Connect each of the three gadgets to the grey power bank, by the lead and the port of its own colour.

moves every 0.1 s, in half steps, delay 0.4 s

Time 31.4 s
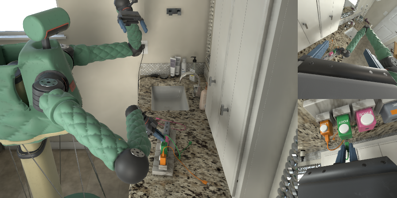C530 R517727537570570489514501599012e481661420 L484596591536549420415483451110e471662718

hold
R496498501
R497502503498500498500
R497504503498498498500
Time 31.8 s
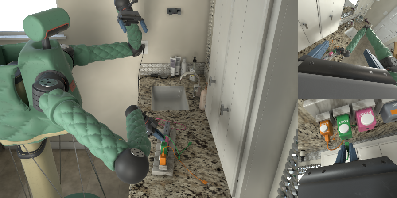C530 R517727537570570489514501599012e481661420 L484596591536549420415483451110e471662718

R498504502
R498502500
R496502501
R497502503
R497502503
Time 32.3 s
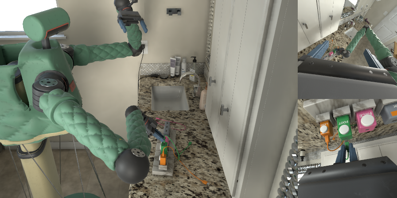C530 R517728537571570489514502599012e482662421 L484596591536549420415483451110e471662718

R498504502
R498506500
R498506500
R498508500
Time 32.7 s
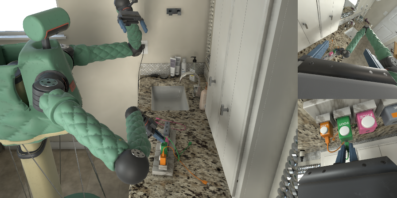C530 R517729537571570489513502599012e481662421 L484596591536549420415483451110e471662718

R498512500
R500514500
R500516500
R500518500
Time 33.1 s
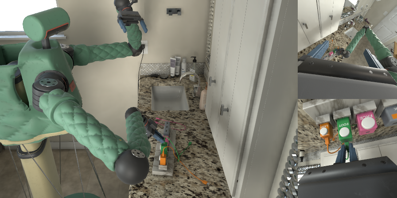C530 R517730537571569489513502599012e481663421 L484596591536549420414483451110e471662718

hold
hold
R500504500501500504511 L501506506509508496460
R500498500 L503514512519516492460
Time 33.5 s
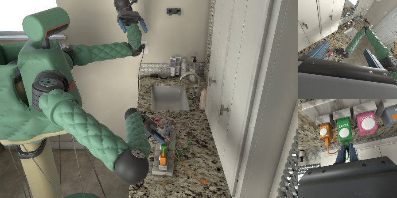C530 R517731537572569489513502599012e482663421 L484596591536549420414483451110e471662718

R500496500 L505522515527524490460
R494492501 L506530519532530489460
R484486503 L507536523534532488460
R473478506 L510542527534536488460
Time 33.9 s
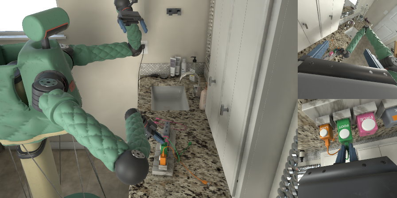C530 R517732537571569489513502599021e481664421 L485598592534552421412487454108e470662718

R460468507 L512546528532538489462
R455462508500502500500 L515550530531538491500
R460454505502512508500 L517554531529538492500e485500517
R471448500506522519500 L517558531527540494500e479490527
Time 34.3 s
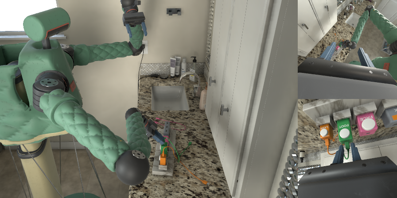C530 R516730537571570489513502599023e481663421 L487605596521568430403504474053e471661718

R480444494509530525500 L516560535528544496500e476480532
R487446488514536528507 L518562535526544496500e475476534
R494452483518538527500e494472489 L517562533522542497500e472468533
R497456478518540525500e486474483 L519566533522544499500e478466531
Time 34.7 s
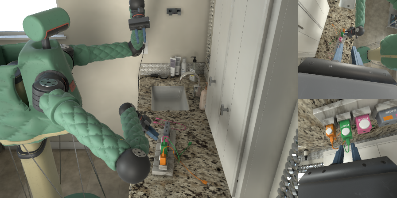C530 R508722538567573486519501598023e483661423 L491617602507581442401513505026e468660721

R501460477519540522500e478486476 L519568533521546502500e483466524
R507462476521540522500 L520572535519546502500e485466516
R511466473523538520500 L520576535517546504500e487462515
R511468473524538517500 L520576535516546507500
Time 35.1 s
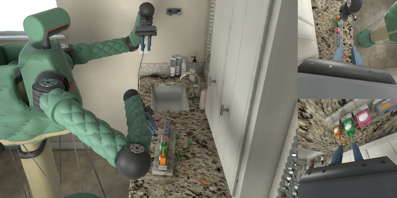C530 R506711535546586480545496589030e482655420 L496632609492591459409510540026e462652728

R512470471524540517500 L520582535514546509500
R518468468526540515500 L522586534512548510500
R519474467525540513500 L520588535513546512500
R522474469527540513500 L517590533511544514500
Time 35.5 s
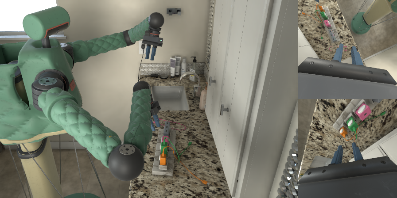C530 R508704529526595485570492571030e474652412 L501649617477595477428500570026e460646732

R523474466527538511500 L515592532509544514500
R525476464527540511500 L515594533508542517500
R529476463528540508500 L515592532508540517500
R531478463528538508500e451492472 L514592528506538517500e522368477
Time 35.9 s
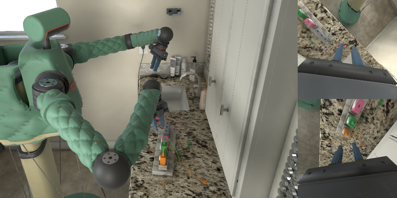C530 R512698522512599498589490544030e462651403 L506669624464593497458487590026e463656728

R534482458530538506500 L514594526504534518500e533284454
R537482455529538504500 L515602532504536520500e544318431
R539484453530540506500 L516622537505538522500e551398423
R544486449530540506500 L516618535505534522500e549488434
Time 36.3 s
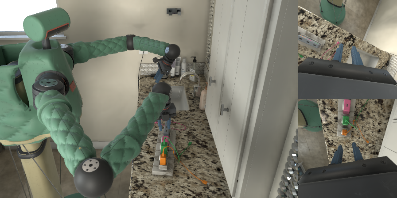C530 R519693513506598517599491513030e449649395 L510690630453587515490478597026e465646726

R550490448529538504500 L509606523502528520500e543552452
R552490446529536500500 L504598520500524518500e540568457
R554496437518524500500 L501590516501522516500
R556506427 L500584510501518512500
